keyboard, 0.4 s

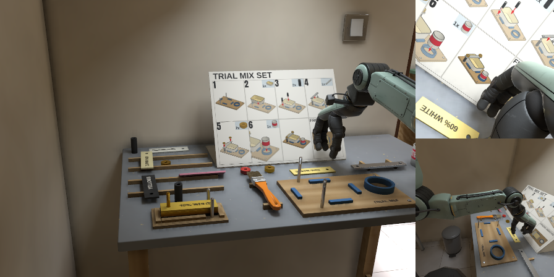R 353 401 1057, -3 100 -1, -19 1 98, 45, tips 19 24 149, 31 88 150, 8 88 150, -13 48 80. Base. Camera 472, 0 33 94, 100 -1 0

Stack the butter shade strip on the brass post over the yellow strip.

> a3 f40
